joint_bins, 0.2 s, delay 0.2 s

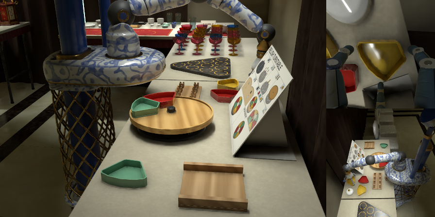R joints -24 72 -33 64 39 55 43, 646 81 40, -1 0 -100, 57 -82 -1, 134, tips 0 -75 147, 65 38 146, -65 38 147. Torso joints 577. Base. Camera 481 -1402 574, -17 90 -39, 99 17 -2

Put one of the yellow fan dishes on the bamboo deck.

128 129 128 128 128 127 128 240 128 128 128 128 128 128 128 128 128 128 128 128 128
